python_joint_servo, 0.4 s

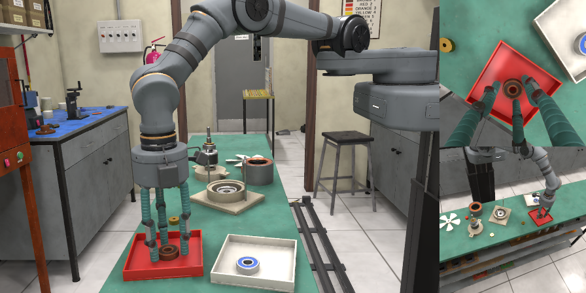R joints -4 -31 72 63 -14 53 -61, 599 285 883, -1 -1 -100, -99 12 1, 50. Torso joints 885. Base. Camera 458 898 1232, 5 -97 -24, -100 -5 -3
arm.servo_j([-0.075, -0.546, 1.251, 1.106, -0.248, 0.927, -1.068])
arm.gripper.move(0.050)
torso.move(0.885)
base.move(0.000, 0.000, 0.000)

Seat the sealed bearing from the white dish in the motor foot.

arm.servo_j([-0.070, -0.552, 1.230, 1.120, -0.248, 0.934, -1.072])
arm.gripper.move(0.051)
